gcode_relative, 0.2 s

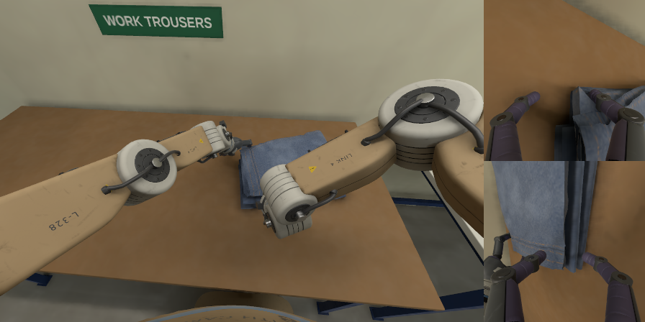R 413 -45 891, 63 11 -77, -76 -11 -64, 54, tips 0 -36 146, 0 35 147. L 648 51 854, 61 -22 -77, 15 -91 38, 75, tips 0 46 146, 0 -45 147. Base. Head 3 49. Camera 97 4 1415, 66 4 -75, 6 -100 0

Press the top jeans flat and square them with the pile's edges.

T1 G91 G1 X3.6 Y0.9 Z-2.7
T2 G91 G1 X0.0 Y0.0 Z0.0 A0.0 B0.0 C0.0 S71.3
